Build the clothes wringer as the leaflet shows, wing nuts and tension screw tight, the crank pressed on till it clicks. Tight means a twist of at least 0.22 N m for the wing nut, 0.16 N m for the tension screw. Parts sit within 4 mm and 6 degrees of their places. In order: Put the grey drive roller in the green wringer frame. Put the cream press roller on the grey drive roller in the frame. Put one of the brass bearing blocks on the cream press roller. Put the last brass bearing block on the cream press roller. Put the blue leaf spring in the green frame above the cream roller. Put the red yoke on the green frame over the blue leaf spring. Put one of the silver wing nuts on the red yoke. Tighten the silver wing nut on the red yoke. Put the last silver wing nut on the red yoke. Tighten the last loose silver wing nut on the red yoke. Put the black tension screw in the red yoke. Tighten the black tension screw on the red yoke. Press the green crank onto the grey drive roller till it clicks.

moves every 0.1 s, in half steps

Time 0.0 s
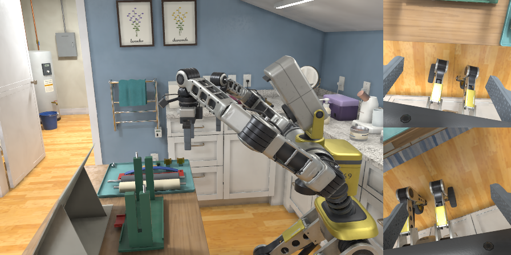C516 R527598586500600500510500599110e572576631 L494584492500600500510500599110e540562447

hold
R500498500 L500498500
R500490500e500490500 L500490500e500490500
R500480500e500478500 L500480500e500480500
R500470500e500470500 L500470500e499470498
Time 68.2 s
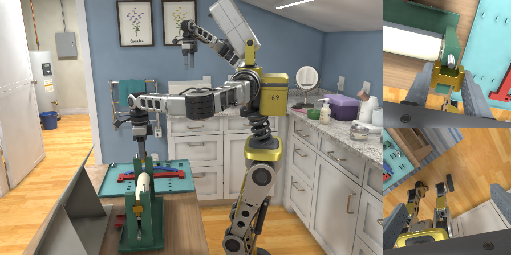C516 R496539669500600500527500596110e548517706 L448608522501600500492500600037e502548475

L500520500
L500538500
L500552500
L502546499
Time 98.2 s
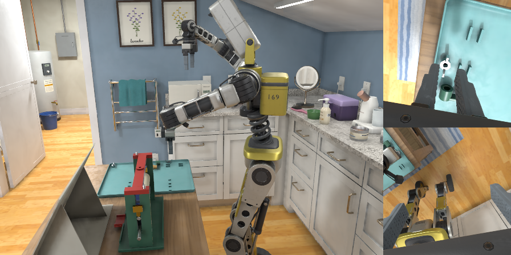C516 R496539669500600500527500596110e548517706 L469641618500600500506500400022e477575547

L500518500500500500491
L500536500500500500489
L501544502
L501542502
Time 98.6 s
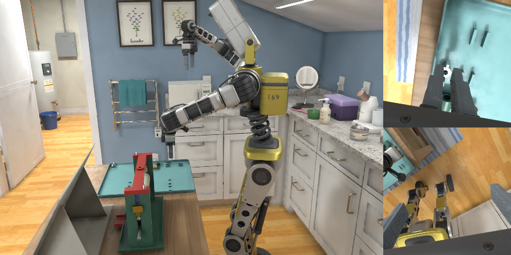C516 R496539669500600500527500596110e548517706 L469648618500600500506500400011e478578548

L500532500
L499520498
L500510500
hold
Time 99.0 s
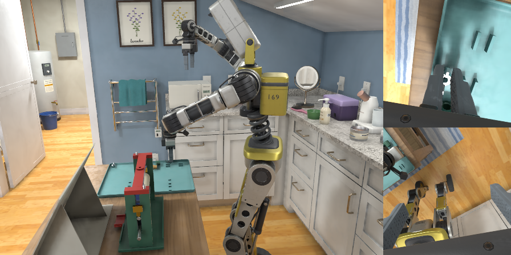C516 R496539669500600500527500596110e548517706 L469652618500600500507500400011e479580548

hold
L500500500500500500489
hold
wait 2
L500498500
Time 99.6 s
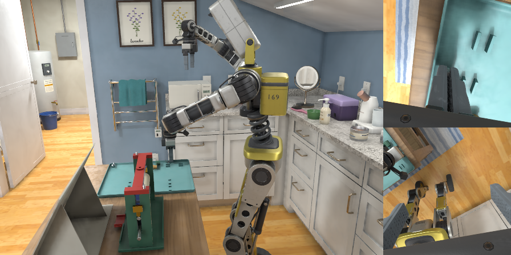C516 R496539669500600500527500596110e548517706 L469652618500600500507500400003e479580549

L500488500
L500474500
L500454500
L500438500
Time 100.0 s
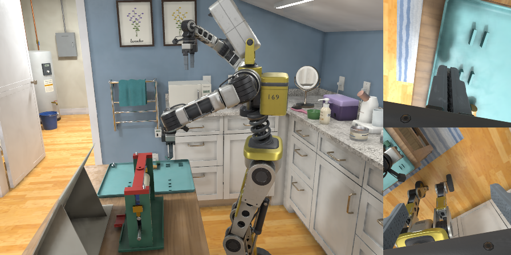C516 R496539669500600500527500596110e548517706 L469644618500600501507501400003e478578548

L500442500
L500460500
L500480500
hold
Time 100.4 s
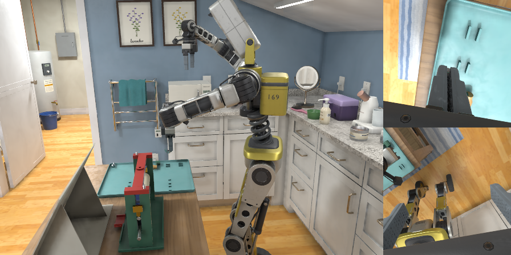C516 R496539669500600500527500596110e548517706 L469637618500600500507500400003e476574547

hold
hold
L497494490500496500500
L494486475500492500500
L486472453500486500500
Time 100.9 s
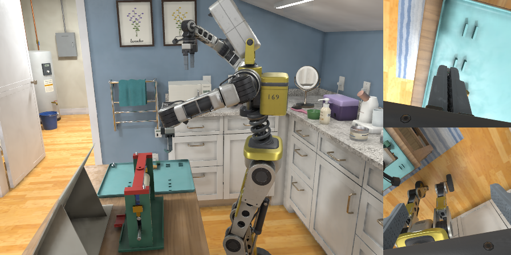C516 R496539669500600500527500596110e548517706 L468635615500600500510500400003e475573544

L482460434499482498500
L478452419499478498500
L478448415500476500500
L478446412500476500500e500466418
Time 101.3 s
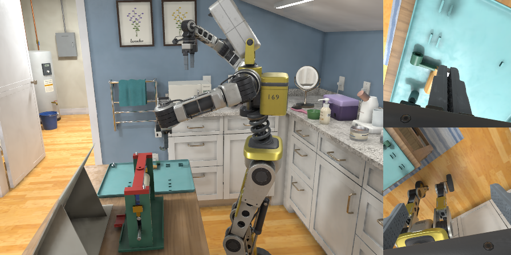C516 R496539669500600500527500596110e548517706 L464625599500600501526501403003e474568527

L478446412497476500500
L476448413499476498500
L476448413499476498500
L478448412499476498500
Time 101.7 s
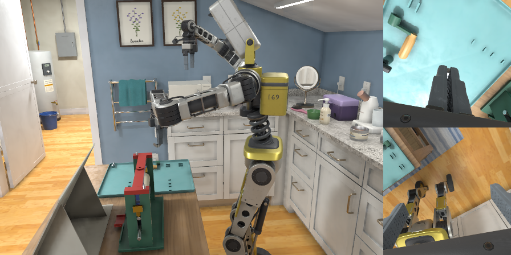C516 R496539669500600500527500596110e548517706 L459613579500600500543500410003e476561509

L476446413500476500500
L476448413500476500500
L476450413497476500500
L477452410497476500500
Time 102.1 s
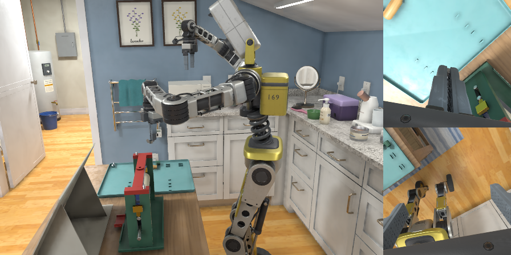C516 R496539669500600500527500596110e548517706 L454602560500600500559500419003e483555494

L477458408500474500500
L475466404500474500500
L475476404499474498500
L475488412500476500500
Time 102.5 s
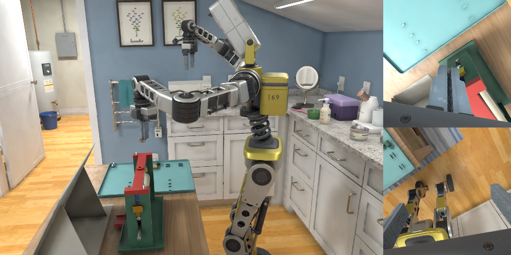C516 R496539669500600500527500596110e548517706 L448594539500600500574500433003e492551483

L478500419498478501500
L484506440498484501500
L491508464500490500500
L495506484
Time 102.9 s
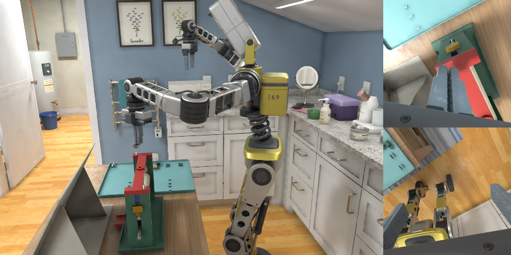C516 R496539669500600500527500596110e548517706 L445595525500600500582500443003e498551478

hold
hold
hold
hold
L501508502
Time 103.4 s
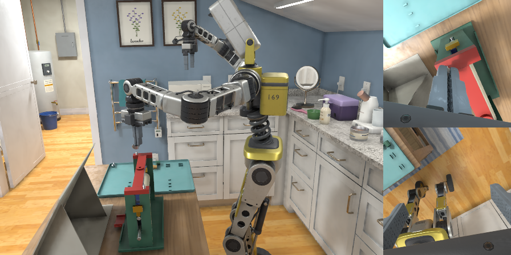C516 R496539669500600500527500596110e548517706 L445595525500600500582500443003e498551478

L501518502
L500520500
L499516498
L500510500
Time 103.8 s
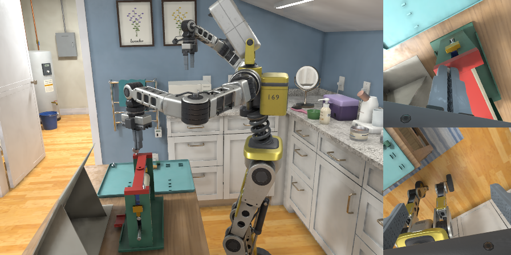C516 R496539669500600500527500596110e548517706 L445599524500600500582500443003e498552477

L500508500
L500506500500504500500
L502502499500512500500
L502502499500524500500
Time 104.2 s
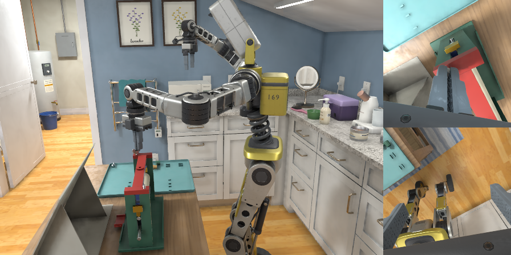C516 R496539669500600500527500596110e548517706 L445600524500600500578500438003e499552477

L502502499500532500500e502494499
L503502498500536500500
L503502498500536500500
L503502498500536500500
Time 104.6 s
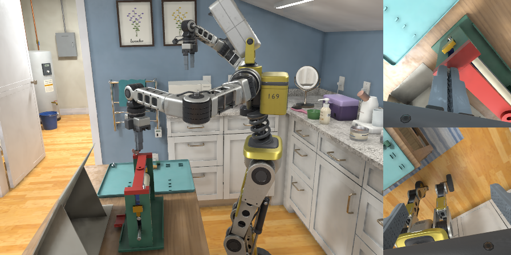C516 R496539669500600500527500596110e548517706 L445600524500600500559500419003e499551477

L503502498500538500500
L503502498500538500500
L500502497500536500500
L500502497500536500500
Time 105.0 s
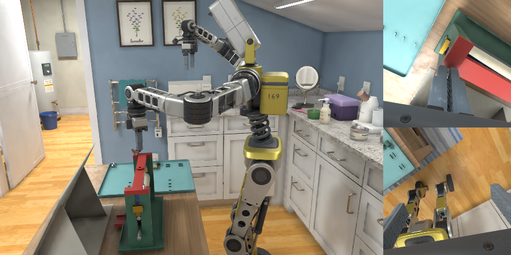C516 R496539669500600500527500596110e548517706 L446600523500600500534500406003e500551476

L500502497500534500500
L502502499500526500500
L500502500500518500500
L500502500
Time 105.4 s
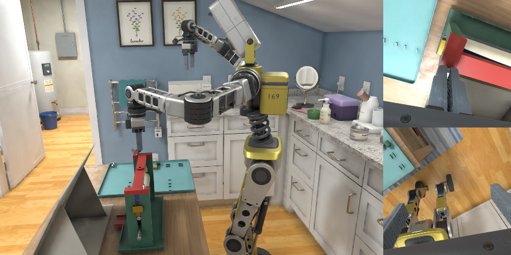C516 R496539669500600500527500596110e548517706 L446600522500600500517500402003e501551476

hold
hold
L501502502500500500540
L501502502500500500540
L500502500500500500539
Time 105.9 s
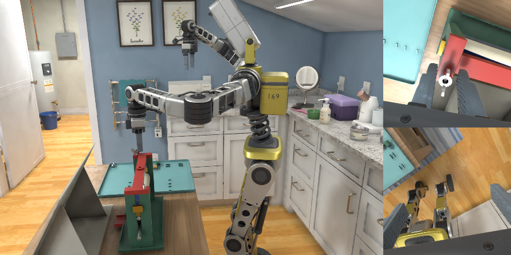C516 R496539669500600500527500596110e548517706 L446600523500600500517500401041e501551476

hold
hold
hold
L493498500
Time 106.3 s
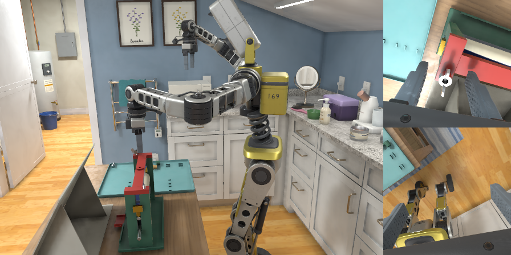C516 R496539669500600500527500596110e548517706 L446600522500600500517500401050e501551476

L482498499
L490498490
L517498475500496500500
L532500469500494500500
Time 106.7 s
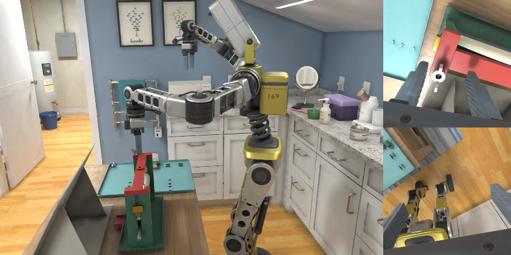C516 R496539669500600500527500596110e548517706 L447600519500600500519500402050e502551475

L528500474500494500500
L515500477500494500500
L503502473500494500500
L492502471499494498500
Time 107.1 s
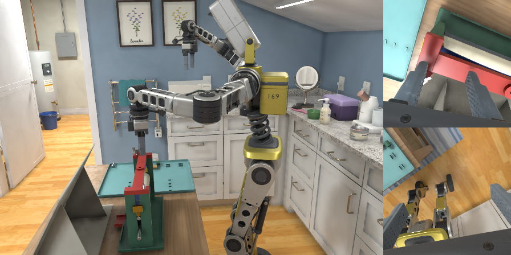C516 R496539669500600500527500596110e548517706 L449600514499600500523500403051e507550471

L480500472499494498500
L470500482500494500500
L464500491498494501500
L464500499498492501500
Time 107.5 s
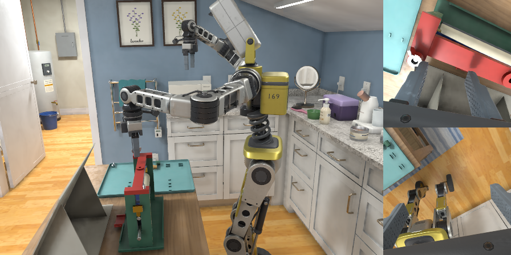C516 R496539669500600500527500596110e548517706 L443600511500600500527500404050e505550473

L471502514500492500500
L484500522498494501500
L496500528500494503500
L508500531501494502500
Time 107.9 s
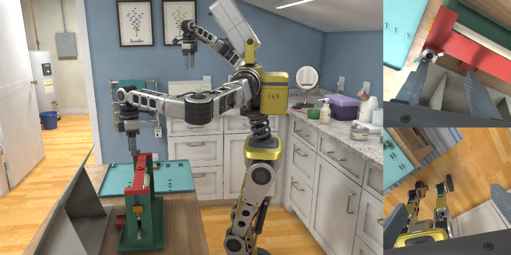C516 R496539668500600500527500596110e548517706 L441600515500600499532499405050e501551476

L520500530501494502500
L531500522500494500500
L539502513502496499500
L538502502502496499500
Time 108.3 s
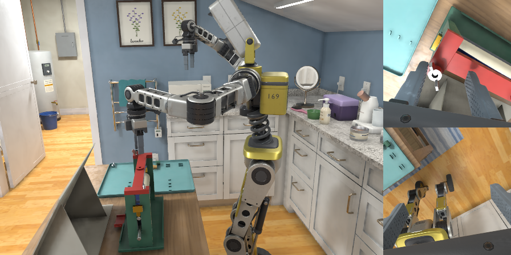C516 R496539669500600500527500596110e548517706 L447600519500600500535500407051e503551474

L532500489500494500500
L520500480500494500500
L508500474500494497500
L496502471499494498500
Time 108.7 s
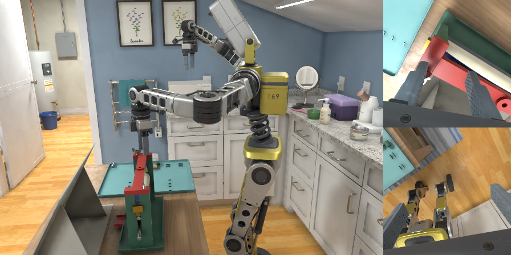C516 R496539669500600500527500596110e548517706 L451600515500600500540500408051e507550471

L483502470499494498500
L474500477500494500500
L467500485498494501500
L464500491498492501500
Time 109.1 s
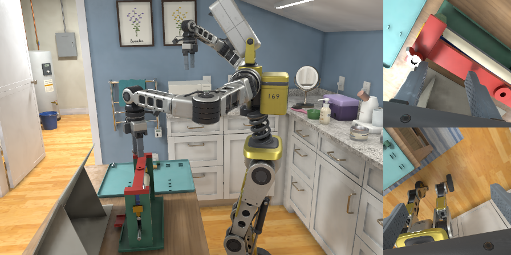C516 R496539669500600500527500596110e548517706 L445600511500600500544500410050e506550472

L469502508500494500500
L480500520498494501500e478498514
L490500527500494503500
L501500532501494502500
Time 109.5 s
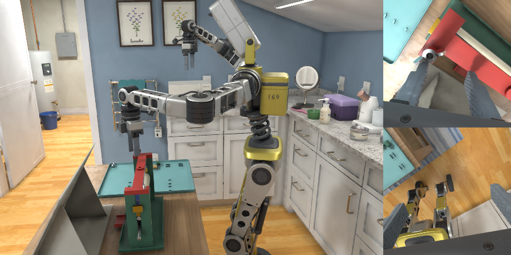C516 R496539668500600500527500596110e548517706 L442600515500600500548500412050e502551475

L515500534500494500500
L527500527500494500500
L537500520500496500500
L537500507502496499500
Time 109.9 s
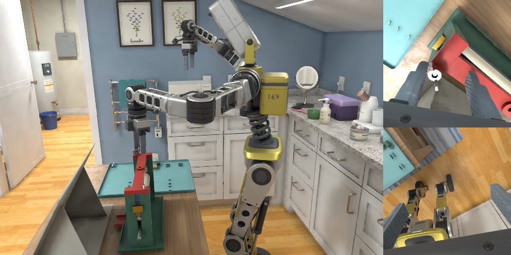C516 R496539669500600500527500596110e548517706 L448600520500600499551499414051e502551474

L534500495502494499500
L523500484502494499500
L512500476500496500500
L503502470499494498500
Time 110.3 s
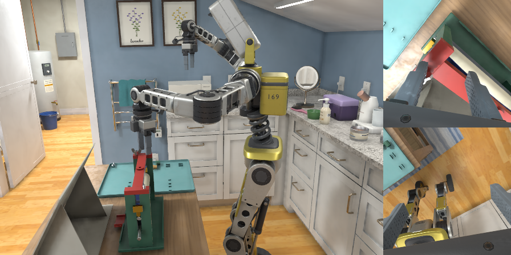C516 R496539669500600500527500596110e548517706 L452600517499600500555500416051e507550471

L489502468499494498500
L477500472500494500500
L469500481500494500500
L465500489498492501500
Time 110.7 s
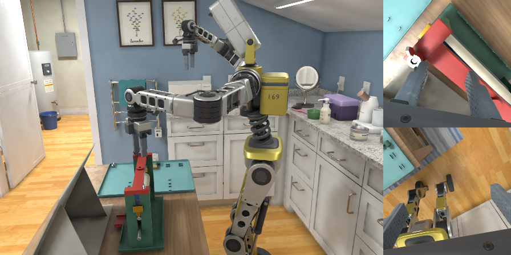C516 R496539669500600500527500596110e548517706 L447600512500600500558500419050e507550471

L468500504498492501500
L477500516498494501500
L486500525500494503500
L495500531501494502500
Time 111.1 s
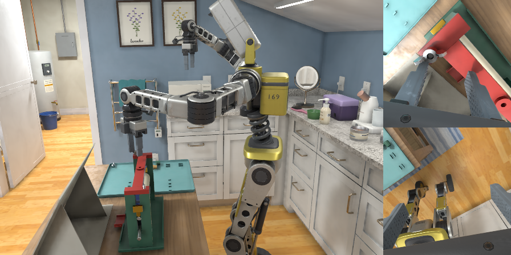C516 R496539668500600500527500596110e548517706 L443601515500600499562500422050e503551474

L510500535500494500500
L522500531500496500500
L533502525502496499500
L535500514502494499500
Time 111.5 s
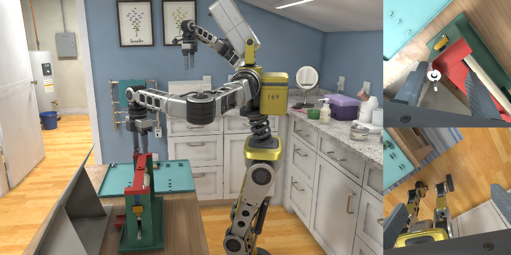C516 R496539669500600500527500596110e548517706 L448601521500600500566500425051e502551474

L533500501500496500500
L525500490500496500500
L518502480502494499500
L506502471500494500500
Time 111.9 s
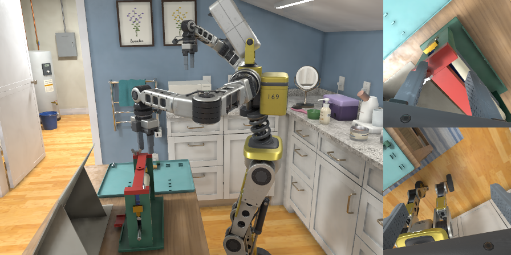C516 R496539669500600500527500596110e548517706 L453601518500600500569500427051e507550471

L495500466499494498500
L482500469499494498500
L474500474500494500500
L467500482498492501500
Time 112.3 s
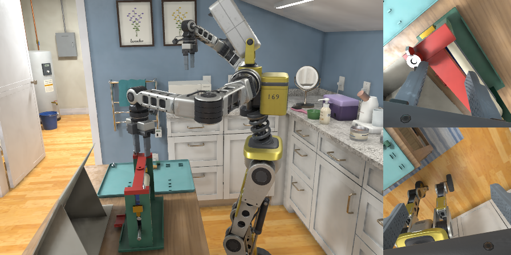C516 R496539669500600500527500596110e548517706 L449601512500600500572500430050e508550471

L469502498498494501500
L474500512498494501500
L482500523500494503500
L490500530501494502500
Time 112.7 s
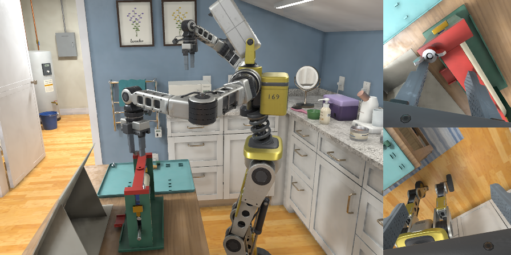C516 R496539668500600500527500596110e548517706 L445601515500600499575499434050e504551474

L503500535501494502500
L503500535500494500500
L494500532
L488500521e482498513
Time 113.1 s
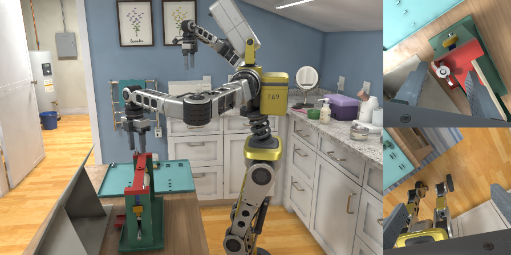C516 R496539669500600500527500596110e548517706 L444601522500600499577499436050e500552476

Le492496506
L498500501
hold
hold
L500500500501500502470
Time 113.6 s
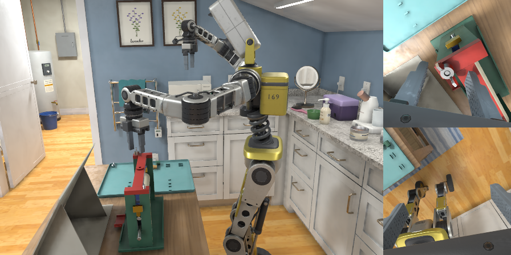C516 R496539669500600500527500596110e548517706 L443601522500600499577499436050e499552477

hold
L500500500500500500500
hold
L502500499500508500500
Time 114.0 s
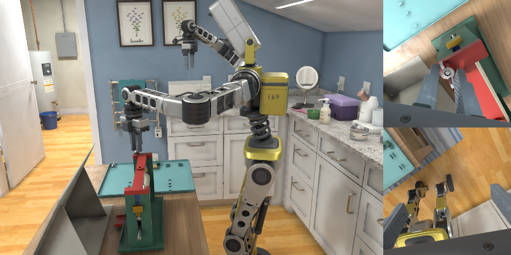C516 R496539669500600500527500596110e548517706 L443601522500600500577500436021e499552477

L502500499500520500500
L500500500499538498500
L500500500499560498497
L500500500500578500496
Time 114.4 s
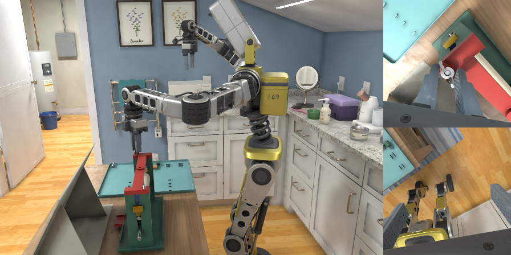C516 R496539669500600500527500596110e548517706 L443601522500600499555499417021e499552477

L500500500500586500509
L500500500500586500500
L500500500500584500500
L500500500500570500500
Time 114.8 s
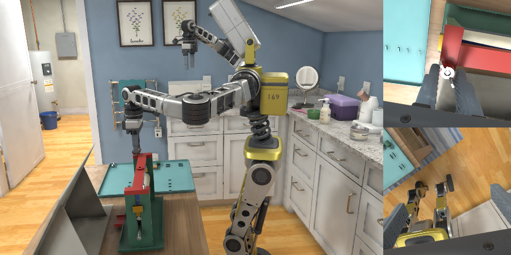C516 R496539669500600500527500596110e548517706 L443601522500600499494499400022e499552477

L498500501500548500500
L498500501500528500497
hold
L498500501500506500500
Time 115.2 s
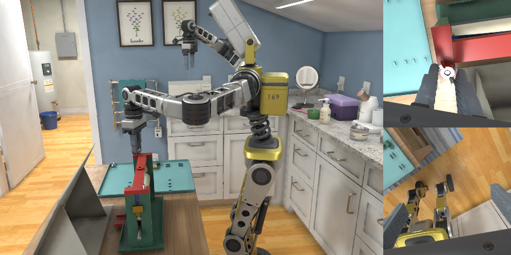C516 R496539669500600500527500596110e548517706 L443601522500600499472499404023e499552477

hold
hold
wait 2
L498500501501504502514
L498500501501504502510
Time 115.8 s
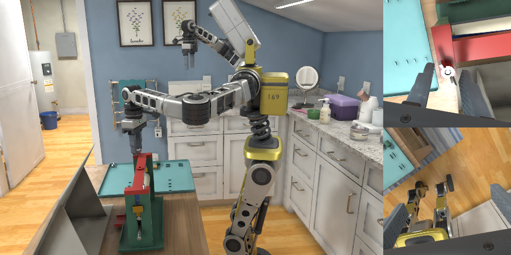C516 R496539669500600500527500596110e548517706 L443601522500600500470500405037e499552477

L500500500500502500500
hold
L502494499
L500484500
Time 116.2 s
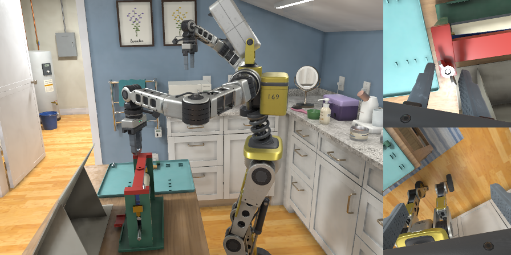C516 R496539669500600500527500596110e548517706 L443600522500600499470499405033e499552477

L500470500e497484500
L500454500e495484504
L500452500e494490505
L500466500e494492505
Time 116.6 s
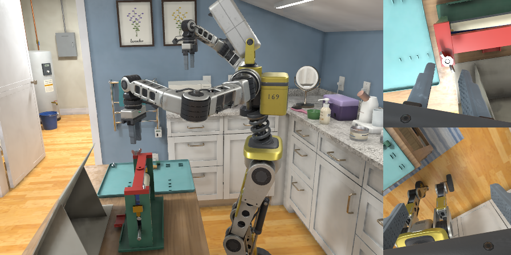C516 R496539669500600500527500596110e548517706 L443591522499600500470499405033e498549477

L500480500e497494502
L500492500
hold
L500500500
hold
B500500497
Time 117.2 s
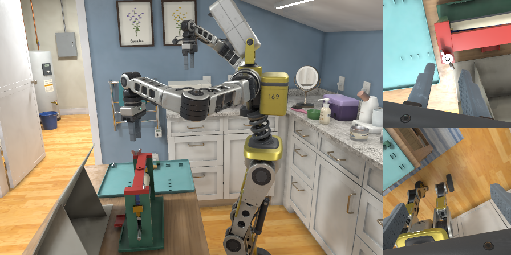C516 R496539669500600500527500596110e548517706 L443589522500600500470499405033e498548478

B500500490
B500500479
R501500502 L500500503 B500500467
B500500456
